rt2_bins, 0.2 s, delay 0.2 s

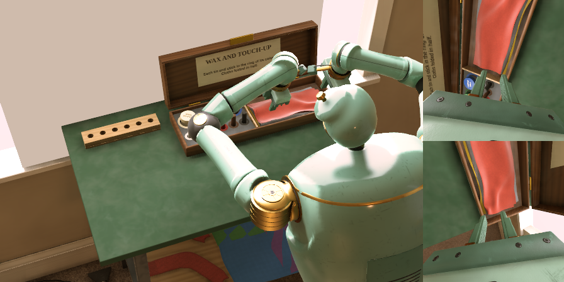R 573 -149 913, 35 1 -94, 94 0 35, 31. L 587 43 915, 35 0 -94, -94 1 -35, 30. Base. Camera -755 707 2272, 66 -23 -72, -34 -94 -2

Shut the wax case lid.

0 122 125 137 128 128 128 174 134 130 147 128 124 128 173 128 128 128
